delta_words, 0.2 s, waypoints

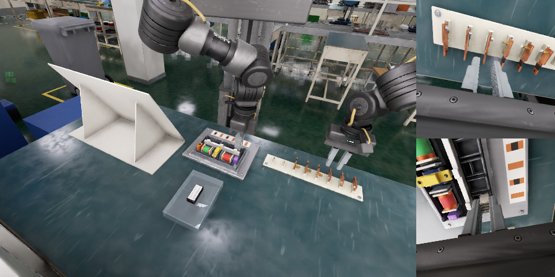R 123 452 543, 0 100 0, 47 0 88, 13. L 409 443 444, 0 100 0, -88 0 47, 20. Base. Camera 502, 2 62 78, 100 -3 0

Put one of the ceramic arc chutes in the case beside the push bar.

R down 3 tipaway 0 close 13 L right 0 B500500500
